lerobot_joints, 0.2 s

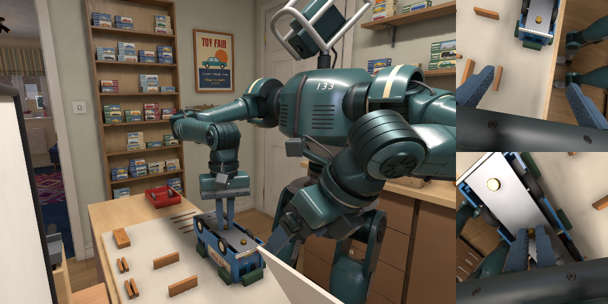R joints 78 16 -87 96 -101 91 19, 421 -5 97, 0 0 -100, 87 -49 0, 11. L joints 64 59 -61 99 -71 81 -62, 447 211 163, -7 -56 -82, -99 13 0, 100. Torso joints 450. Base. Camera 773 432 390, -63 -75 -21, -76 64 -2
{"right_j1.pos": 78.0, "right_j2.pos": 16.3, "right_j3.pos": -86.7, "right_j4.pos": 96.2, "right_j5.pos": -101.4, "right_j6.pos": 91.1, "right_j7.pos": 18.6, "right_grip.pos": 10, "left_j1.pos": 63.9, "left_j2.pos": 59.4, "left_j3.pos": -61.1, "left_j4.pos": 99.4, "left_j5.pos": -71.5, "left_j6.pos": 81.1, "left_j7.pos": -62.1, "left_grip.pos": 91, "t1.pos": 449.5, "forward.pos": 0.0, "left.pos": 0.0, "turn_left.pos": 0.0}

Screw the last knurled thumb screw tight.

{"right_j1.pos": 76.6, "right_j2.pos": 16.3, "right_j3.pos": -85.0, "right_j4.pos": 96.1, "right_j5.pos": -102.6, "right_j6.pos": 92.4, "right_j7.pos": 46.1, "right_grip.pos": 0, "left_j1.pos": 63.9, "left_j2.pos": 59.4, "left_j3.pos": -61.2, "left_j4.pos": 99.3, "left_j5.pos": -71.5, "left_j6.pos": 81.1, "left_j7.pos": -62.1, "left_grip.pos": 91, "t1.pos": 449.6, "forward.pos": -0.1, "left.pos": -0.2, "turn_left.pos": 0.0}
